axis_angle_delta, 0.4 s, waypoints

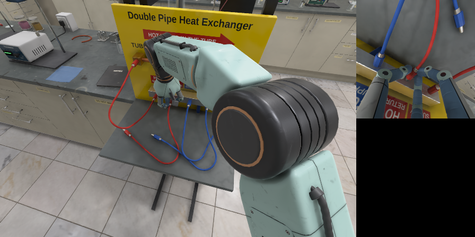R 510 382 1011, 22 0 -98, -7 100 -1, 9, tips 0 -17 146, 8 7 143, -4 9 142. Base. Head 14 49. Camera 51 229 1459, 64 16 -75, 25 -97 0

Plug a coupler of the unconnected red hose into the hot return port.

position: 0.5 0.0 0.0; rotation: 0.22 -0.96 -0.18 0.2; gripper: 2.9; thumb: 0.0 3.6 -2.6; index: -3.2 -2.1 -3.3; middle: 2.9 -2.3 -3.3
base: 0.0 0.0 0.0
